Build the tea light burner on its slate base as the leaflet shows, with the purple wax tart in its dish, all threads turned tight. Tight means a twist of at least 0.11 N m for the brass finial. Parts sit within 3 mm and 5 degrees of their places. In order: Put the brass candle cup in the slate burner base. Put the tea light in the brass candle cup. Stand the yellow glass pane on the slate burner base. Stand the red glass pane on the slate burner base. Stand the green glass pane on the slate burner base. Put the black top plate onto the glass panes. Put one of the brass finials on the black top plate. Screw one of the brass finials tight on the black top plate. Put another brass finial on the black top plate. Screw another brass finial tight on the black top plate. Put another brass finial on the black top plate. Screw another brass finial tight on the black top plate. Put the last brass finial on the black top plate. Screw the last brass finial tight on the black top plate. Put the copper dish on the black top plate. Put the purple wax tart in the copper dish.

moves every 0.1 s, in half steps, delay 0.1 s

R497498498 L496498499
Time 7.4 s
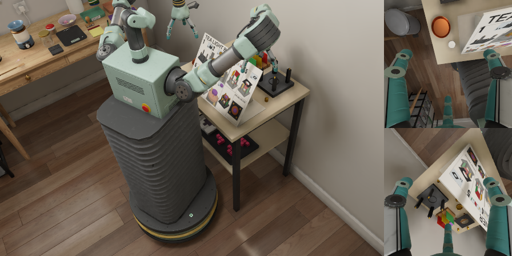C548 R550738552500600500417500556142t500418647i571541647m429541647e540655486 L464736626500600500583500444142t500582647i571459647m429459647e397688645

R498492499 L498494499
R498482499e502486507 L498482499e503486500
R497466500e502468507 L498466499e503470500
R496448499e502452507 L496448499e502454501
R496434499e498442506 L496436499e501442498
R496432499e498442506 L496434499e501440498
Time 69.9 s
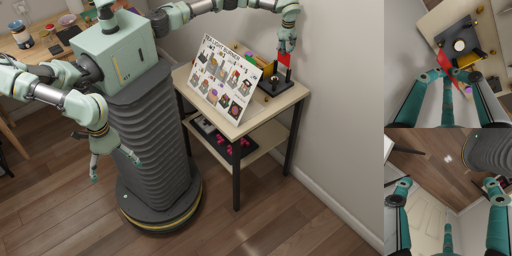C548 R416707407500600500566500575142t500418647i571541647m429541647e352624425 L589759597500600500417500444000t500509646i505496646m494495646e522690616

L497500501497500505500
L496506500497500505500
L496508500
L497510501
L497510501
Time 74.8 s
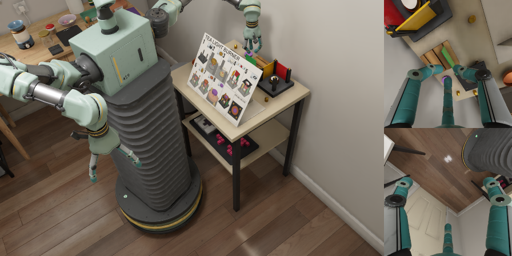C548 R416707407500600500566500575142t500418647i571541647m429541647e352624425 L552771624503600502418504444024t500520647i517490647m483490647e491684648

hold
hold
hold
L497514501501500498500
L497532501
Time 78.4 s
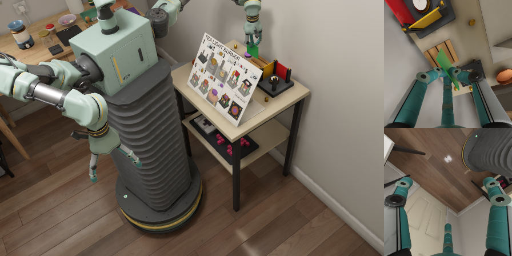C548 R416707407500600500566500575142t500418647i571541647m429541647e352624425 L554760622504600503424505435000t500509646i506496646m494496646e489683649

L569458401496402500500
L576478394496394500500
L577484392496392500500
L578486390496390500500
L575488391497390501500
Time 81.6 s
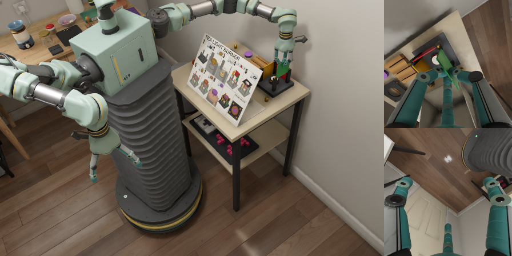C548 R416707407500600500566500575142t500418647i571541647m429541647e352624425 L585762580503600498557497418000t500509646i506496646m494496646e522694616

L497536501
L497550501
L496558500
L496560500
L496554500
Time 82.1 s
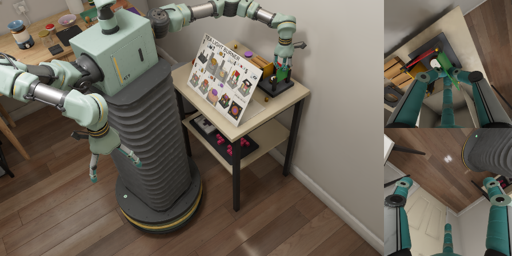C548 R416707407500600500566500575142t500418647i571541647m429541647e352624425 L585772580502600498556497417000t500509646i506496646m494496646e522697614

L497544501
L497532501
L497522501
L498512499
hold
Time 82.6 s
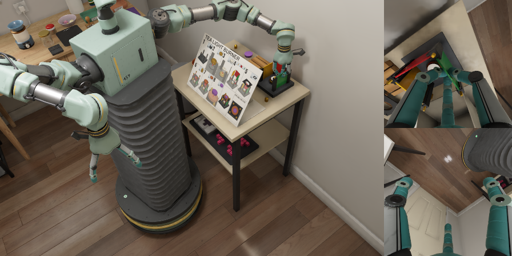C548 R416707407500600500566500575142t500418647i571541647m429541647e352624425 L585780580502600498556497417000t500509646i506496646m494496646e523701612

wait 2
Lt500488493i486509490m514509490
Lt500496498i495503497m505503497
Lt500501500i501500500m499500500
Lt500502500i502499500m498499500
Lt500503500i503499500m497499500
Lt500504500i503498500m497498500
L496496500t500511500i513494500m488494500
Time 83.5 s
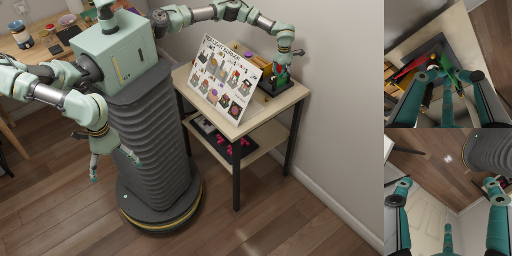C548 R416707407500600500566500575142t500418647i571541647m429541647e352624425 L585781580502600498556497417005t500512647i508494646m492494646e523702612

Lt500518500i518490500m482490500
Lt500517499i518490500m482490500
L497496501t500511500
hold
hold
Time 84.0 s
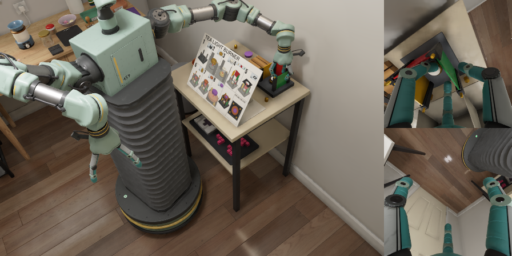C548 R416707407500600500566500575142t500418647i571541647m429541647e352624425 L585781580502600498556497417048t500533646i527484646m473484646e523701612

L497494501i503500501
L497478501i503500501m499500500
L497456501i503500501
L494422503500496500500
L482402510500486500500i500499500
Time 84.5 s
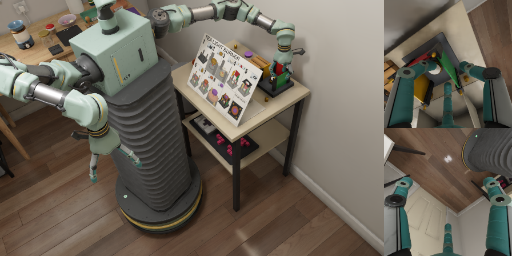C548 R416707407500600500566500575142t500418647i571541647m429541647e352624425 L585779580502600498556497417053t500534647i530483647m471482646e523700613

L453416537499454502500i499500500
L421448563499422502500
L399486585498398503500
L391508591498388503500
L388522592498384503500
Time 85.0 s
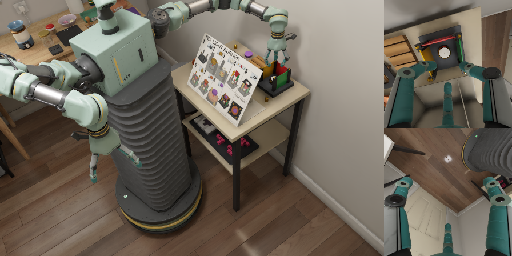C548 R416707407500600500566500575142t500418647i571541647m429541647e352624425 L575765589503600498582497442053t500534647i530483647m470483646e514692627

L386526591498382503500
L386526591498382503500e420452569
L386526591498382503500e416460564
L386526591498382503500e416464557
L385528593498382503500
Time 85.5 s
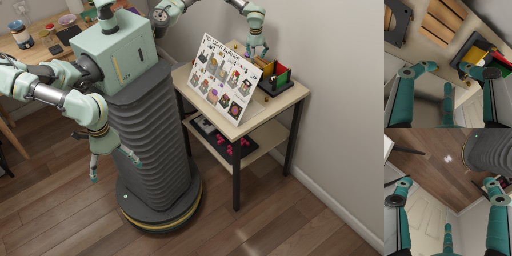C548 R416707407500600500566500575142t500418647i571541647m429541647e352624425 L552771608502600499598498522053t500534647i530483647m470483646e497682644

L385528593500382504500
L388530592500384504500
L395538585501390503500e424488534
L407548576499404502500
L432552553500430500500
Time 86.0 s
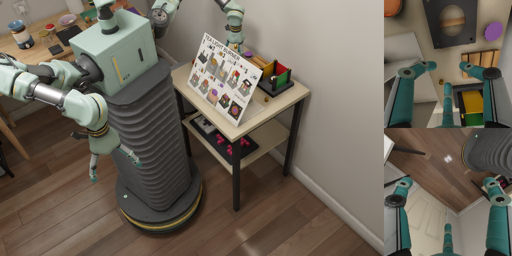C548 R416707407500600500566500575142t500418647i571541647m429541647e352624425 L529778627500600500549500587053t500534647i530483647m470483646e480676653

L457550533500458500500
L480534514502480501500
hold
hold
hold
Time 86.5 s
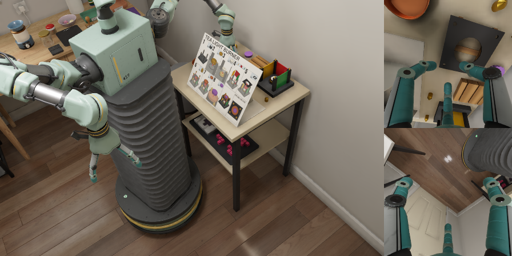C548 R416707407500600500566500575142t500418647i571541647m429541647e352624425 L521787635500600500518500598053t500534647i530483647m470483646e475678655

hold
hold
hold
L497514501
L496532502
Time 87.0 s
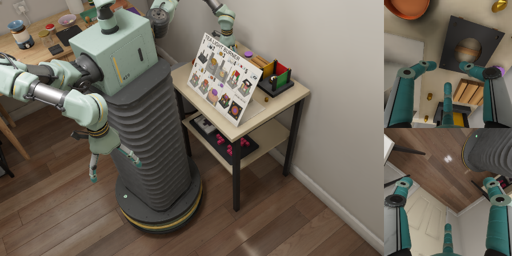C548 R416707407500600500566500575142t500418647i571541647m429541647e352624425 L520787635500600500518500598053t500534647i530483647m470483646e475678655

L496548502498500499500
L497550501
L499546502
L497538501
L497524501
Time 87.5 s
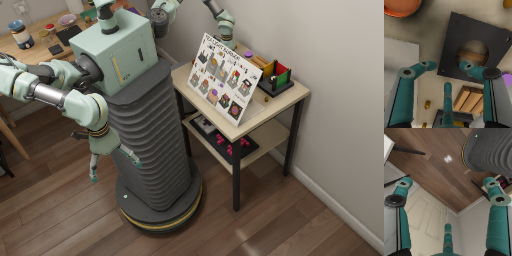C548 R416707407500600500566500575142t500418647i571541647m429541647e352624425 L520796635500600499518501598053t500534647i530483647m470483646e480682654

hold
hold
hold
hold
Lt500494500i495503500m504502501
hold
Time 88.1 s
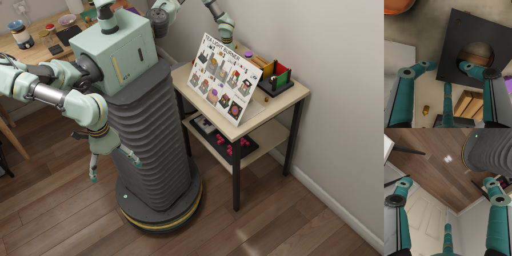C548 R416707407500600500566500575142t500418647i571541647m429541647e352624425 L520799635500600500518500598053t500534647i530483647m470483646e482683653

Lt500494500i495503500m504503500
Lt500494500i495503500m500500499
L497498501t500489496i486508494m514508494
Lt500479490i474515485m527516486
Lt500478489i473517483m529517484
Lt500479490i475517485m527517486
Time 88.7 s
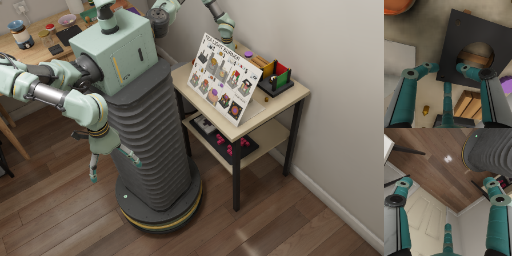C548 R416707407500600500566500575142t500418647i571541647m429541647e352624425 L520799635500600500518500598041t500527647i524485647m474484646e482683653

L498488499t500476488i473518483m529518483
L498474499t500473487i470520480m532520481
L498448499t500472485i468521478m533521479e470480512
L498416499e449468519
L516398488m532521480
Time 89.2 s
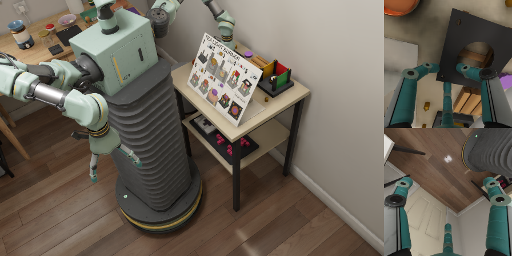C548 R416707407500600500566500575142t500418647i571541647m429541647e352624425 L520796635500600499518501598039t500527646i523486646m476485646e480682654

L547396472
L579414451503500499500
L604438438
L616456429
L617466422
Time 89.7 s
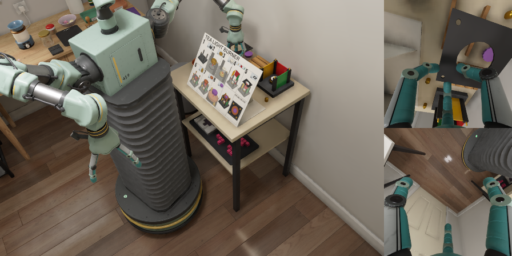C548 R416707407500600500566500575142t500418647i571541647m429541647e352624425 L531778629500600500518500598039t500527646i523486646m476485646e480677653

L612468415
L605468408i469522479m531522480
L596466399503502499500
L587466391
L580466382
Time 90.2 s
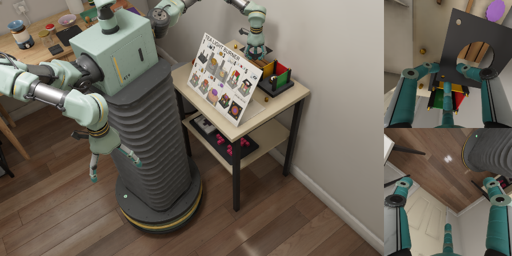C548 R416707407500600500566500575142t500418647i571541647m429541647e352624425 L557771609500600501518499598039t500527646i523486646m476485646e499684643

L572468377
L565474373
L558484374504500498500e577530404
L547500391
L534520422
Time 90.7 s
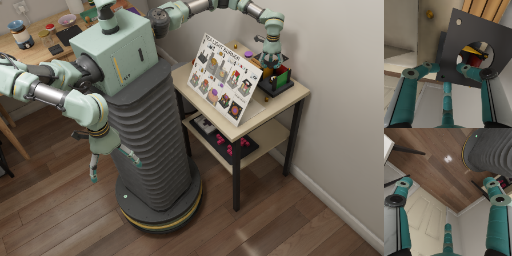C548 R416707407500600500566500575142t500418647i571541647m429541647e352624425 L570767586500600502519499598039t500527646i523487646m476485646e515692626

L518528457
hold
hold
hold
hold
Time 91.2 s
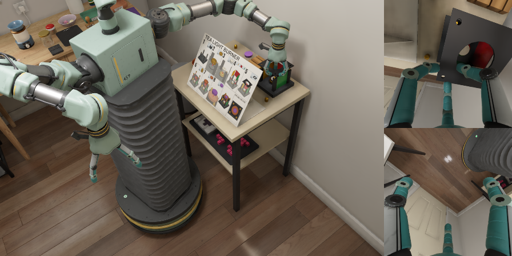C548 R416707407500600500566500575142t500418647i571541647m429541647e352624425 L575771576500600503519497598039t500527646i523487646m476485646e521695617

Li470522479m530522480
hold
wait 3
L497496501
hold
hold
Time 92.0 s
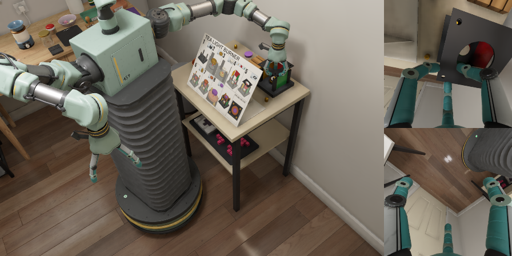C548 R416707407500600500566500575142t500418647i571541647m429541647e352624425 L575771576501600503519497598039t500528646i523487646m476486646e521695617

L497496501t500471485m530522481
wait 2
L496502500
L494508499499500497500
L495512497
L496514500
L496512500
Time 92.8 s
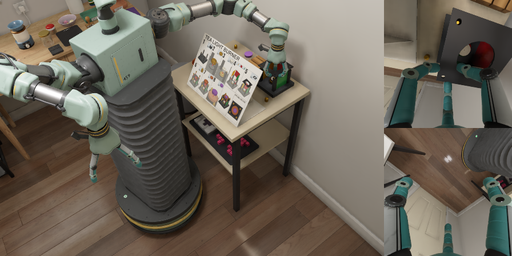C548 R416707407500600500566500575142t500418647i571541647m429541647e352624425 L575773575501600502519497598039t500528646i523487646m476486646e521696617

L497512501
L497512498
L498510499i471522480m529523482
L496506500
L497500501
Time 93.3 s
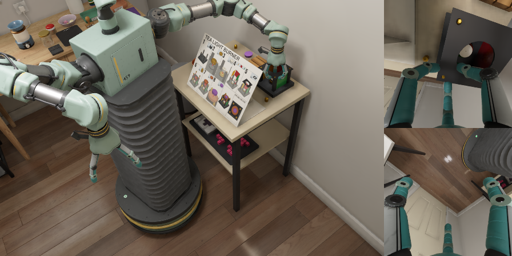C548 R416707407500600500566500575142t500418647i571541647m429541647e352624425 L575776575502600502519498598039t500528646i523487646m475486646e521697617

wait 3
Lt500484494i484512492m516512493
Lt500499500i499500500m501500500
Lt500501500i501499500m499499500
Lt500502500i502499500m498499500
Lt500503500i503499500m497499500
hold
Li502499500
Li502498500m499499500
L497488501
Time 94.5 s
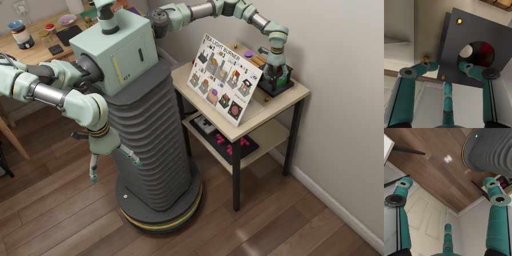C548 R416707407500600500566500575142t500418647i571541647m429541647e352624425 L575776575502600502519497598049t500533647i527485646m471484646e521697617

L497474501t500501500
L497462501i501499500
L496456500
L496462500
L498474499
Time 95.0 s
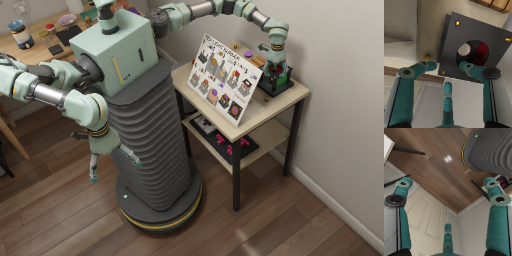C548 R416707407500600500566500575142t500418647i571541647m429541647e352624425 L575771575502600502519497598052t500534647i529483646m471484647e521696618

hold
hold
hold
hold
L491482492500496500500t500491500i493504500m507504500
L483470478502490501500t500496499i497502499m504502499
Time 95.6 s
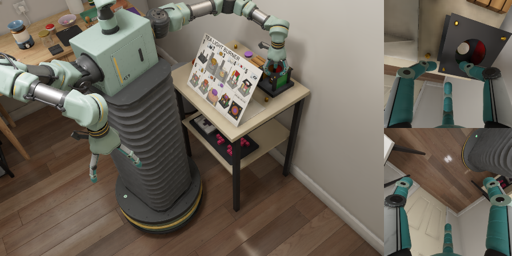C548 R416707407500600500566500575142t500418647i571541647m429541647e352624425 L575769575502600502519497598052t500534647i529483646m471484647e521695618

L464470451502482501500t500487495i485509494m516509494
L449490429503474502500t500495500i496502500m504502500
L445530424503472502500t500498502
L453568433503474502500t500502502
L467594458t500491496i488507495m513507495
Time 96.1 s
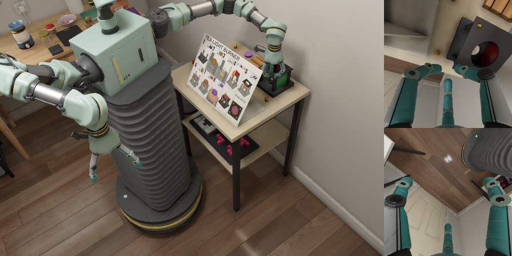C548 R416707407500600500566500575142t500418647i571541647m429541647e352624425 L568767565500600504506496600031t500523646i521488645m480489645e522695615

L481600477502492501500t500499500i499501501m501500501
L491586492t500495499i495503498m505503498
L496564500500498500500t500504502i505497503m494497503
L497536501
hold
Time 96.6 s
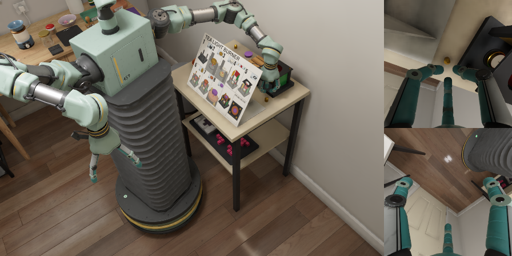C548 R416707407500600500566500575142t500418647i571541647m429541647e352624425 L564786560499600506499494600022t500519645i516491645m484491645e524704609

Lm498499500
hold
L497498501
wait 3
L497514501
L497532501
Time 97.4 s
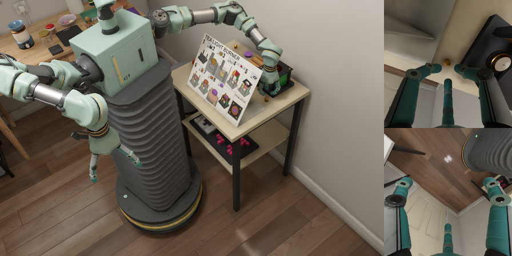C548 R416707407500600500566500575142t500418647i571541647m429541647e352624425 L564788560499600505498495600030t500523646i520489647m480489646e524705609

L497548501
L497552501
L497548501e505518480
L497540501e503516483
L497524501
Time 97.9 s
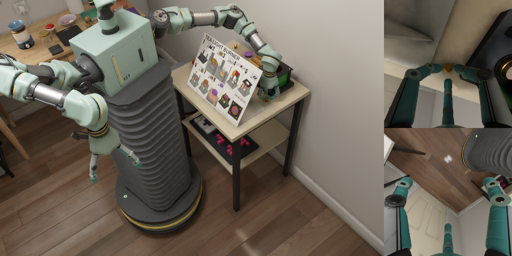C548 R416707407500600500566500575142t500418647i571541647m429541647e352624425 L564797560499600505498495600030t500523646i520489647m480489646e524709607

hold
hold
hold
Lt500496500i496502500m503502500
Lt500495500i495503500m504502500
Lt500495500i495503500m504502500
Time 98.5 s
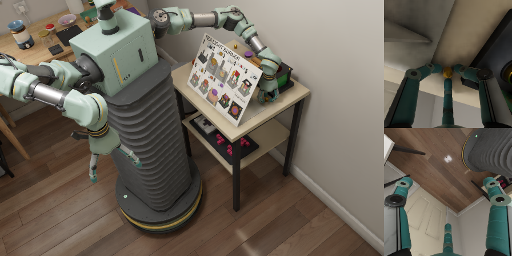C548 R416707407500600500566500575142t500418647i571541647m429541647e352624425 L564800560499600505498495600029t500522646i519489647m480489646e524710606

Lt500495500i495503499m504502500
Lt500495500i495503499m504502500
Lt500495500i495503500m504502500
Lt500499499i499501499m501501499
Lt500495497i493504496m507504496
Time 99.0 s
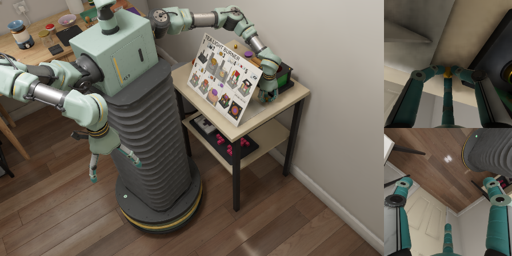C548 R416707407500600500566500575142t500418647i571541647m429541647e352624425 L564800560499600505498495600016t500515647i513492648m485491647e524710606

Lt500490494i487508491m513508492
Lt500487494i484510490m516509491
L497494501t500488494
L497472501i485509491
L497444501
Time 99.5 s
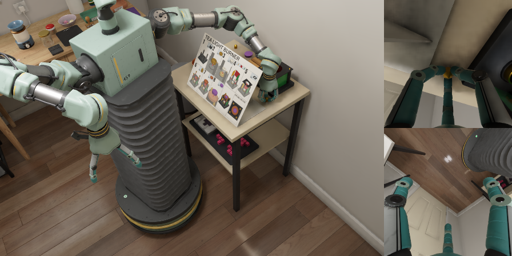C548 R416707407500600500566500575142t500418647i571541647m429541647e352624425 L564800560499600505498495600014t500514646i512493646m486492646e524710606

L500408500
L500382500
L508366507498490499500
L516366516498474499500
L537386536498446499500
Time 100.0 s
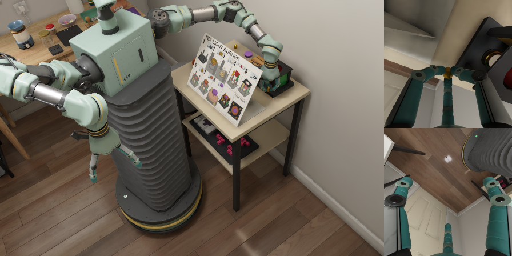C548 R416707407500600500566500575142t500418647i571541647m429541647e352624425 L565780561500600505496495600014t500514646i512493646m487492646e524702610

L558412552499420497500
L572440563498400496500
L578460569498392496500
L579470571498388496500
L579476571498390496500
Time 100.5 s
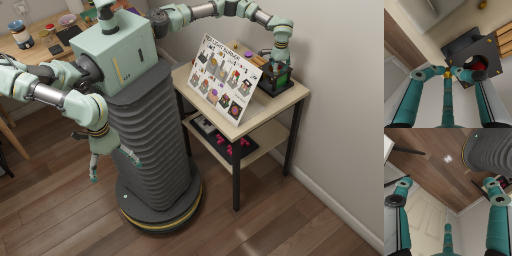C548 R416707407500600500566500575142t500418647i571541647m429541647e352624425 L577765570499600503445497584014t500514646i512493646m487492646e523696613

L580486570498390496500
L573498566498398496500
L556518551499420497500
L535530535499446497500
L517528519501472498500
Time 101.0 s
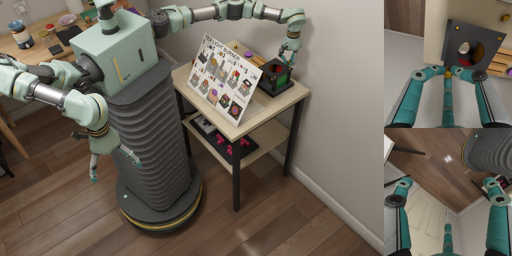C548 R416707407500600500566500575142t500418647i571541647m429541647e352624425 L593764584499600500403499523014t500514646i512493646m487492646e526698606

hold
hold
hold
hold
Li484508491m514509492
L497498498
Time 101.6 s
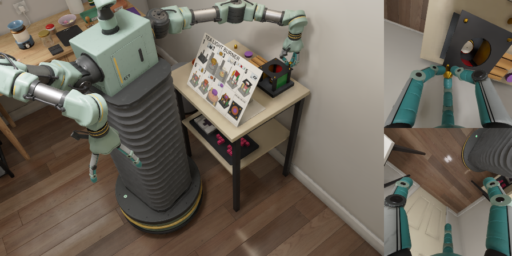C548 R416707407500600500566500575142t500418647i571541647m429541647e352624425 L595768587500600500401500511014t500514646i512493646m487492646e527700603

L497508498498500499500
L496518500
L496522500t500490495i487507493m512508493
L496518500t500492497i489505495m510506495
L496510500
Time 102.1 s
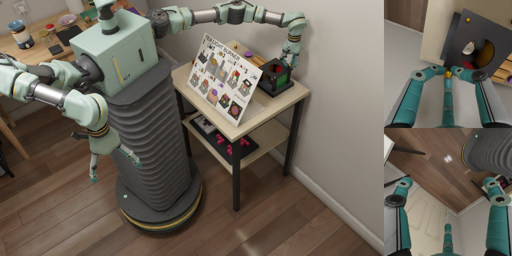C548 R416707407500600500566500575142t500418647i571541647m429541647e352624425 L595771586500600500401500511014t500514646i512493646m486492646e527701603

Lt500492496
Lt500491496i487507493m512508494
Lt500490495i486508492m513509493
Lt500489494i484509490m515510491
L497500501
hold
Lm515509491
L497500501501524498500
